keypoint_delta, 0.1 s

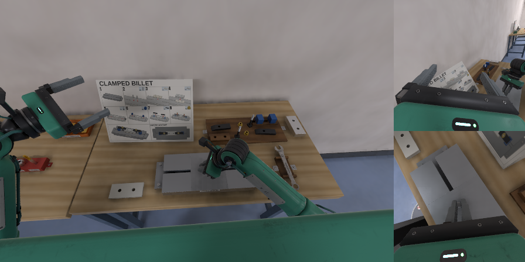R 21 634 300, -48 86 16, 32 0 95, 11. L -280 291 342, 69 7 72, 66 36 -66, 110. Base. Head -4 52. Camera 1545, 0 79 61, 100 0 0

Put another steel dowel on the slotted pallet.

R500506500504499510497499490 L500500500500500500500500500 B500500500 E501500
